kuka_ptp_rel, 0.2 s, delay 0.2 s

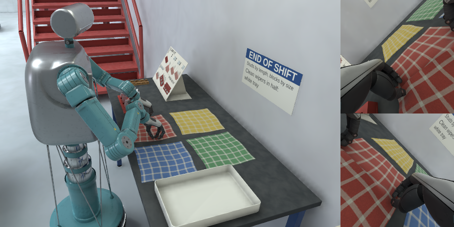R joints 34 32 -64 118 7 -85 66, 413 -107 14, -2 0 -100, 100 3 -2, 8, tips 16 40 122, 21 57 123, 4 70 124. L joints 36 32 -65 117 8 -87 69, 418 111 15, -3 0 -100, -100 -2 3, 17, tips 15 -30 125, 21 -61 125, 4 -62 125. Torso joints 337. Base. Camera 105 -1269 834, 28 83 -49, 95 -31 2

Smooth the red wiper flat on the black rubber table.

R: PTP_REL {A1 -0.06, A2 0.06, A3 -0.03, A4 0.19, A5 -0.10, A6 -0.08, A7 0.06}
R: GRIP(0.4)
R: SET_thumb({thumb_x -0.8, thumb_y 1.5, thumb_z -0.9})
R: SET_middle({middle_x 0.1, middle_y -1.3, middle_z 0.1})
L: PTP_REL {A1 0.00, A2 0.03, A3 0.04, A4 0.46, A5 -0.02, A6 -0.41, A7 0.04}
L: GRIP(0.2)
L: SET_thumb({thumb_x 2.0, thumb_y -13.2, thumb_z -3.9})
L: SET_index({index_x 0.0, index_y 8.1, index_z -3.0})
L: SET_middle({middle_x 0.0, middle_y 4.1, middle_z -1.9})
